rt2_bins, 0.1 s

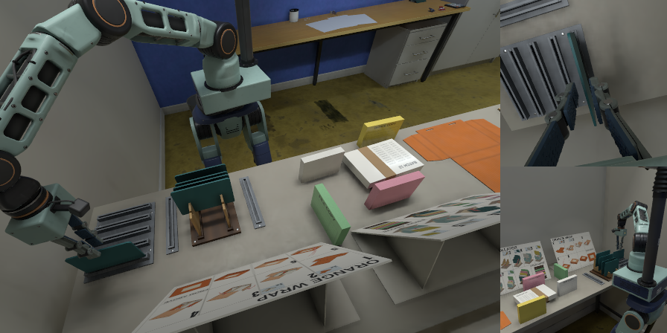R 485 -475 141, 0 0 -100, 100 -8 0, 21. Base. Camera 842 -151 638, -66 17 -73, 34 94 -8

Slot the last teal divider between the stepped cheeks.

0 128 128 119 128 127 128 216 128 128 128
